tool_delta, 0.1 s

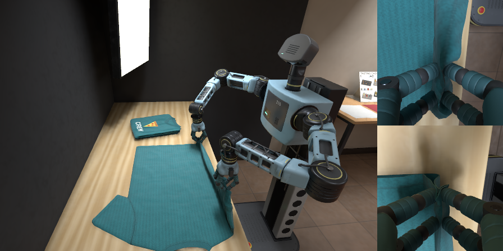R 94 721 1122, 15 99 2, 98 -15 12, 0, tips 18 -9 128, 19 8 128, -19 9 129, -19 -8 128. L 175 639 647, 1 100 0, 99 -1 13, 0, tips 19 10 129, 19 -6 128, -19 -8 129, -19 8 129. Base. Camera 778, 2 48 88, 100 -4 0

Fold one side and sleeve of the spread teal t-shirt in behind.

R500490498496500500499t500517490i500473482m500472482r500527482 L500466498501500500500t500482490i500528482m500528482r500471482
